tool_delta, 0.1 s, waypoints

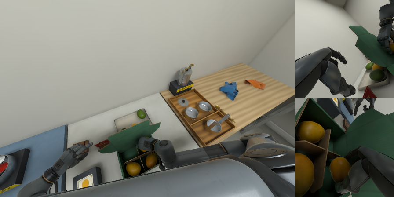R -17 680 179, 3 92 40, -99 -3 14, 40, tips 17 8 124, 27 84 125, 6 45 63, -14 42 57. L -334 596 125, 38 65 66, -40 76 -52, 45, tips 17 -4 124, 27 -88 125, 6 -44 75, -13 -40 66. Base. Camera 770, 0 78 63, 100 0 0

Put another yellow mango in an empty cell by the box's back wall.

R514499532498499500485t501515499i499485499m500499501r500500500 L500500499500501500501t500500500i500500500m500500500r500499499 B500500500
